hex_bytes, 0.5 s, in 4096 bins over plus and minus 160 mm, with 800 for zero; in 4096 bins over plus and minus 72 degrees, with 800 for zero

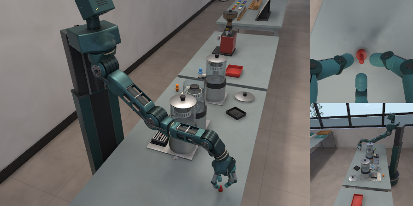R 247 957 816, 0 100 0, -91 0 41, 28, tips 0 -21 152, 20 11 152, -19 11 152. Base. Camera 1008, -3 54 84, 100 5 0

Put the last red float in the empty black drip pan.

7FF7F78ED800800800ECC8008758007B37D38028487D7801800800800
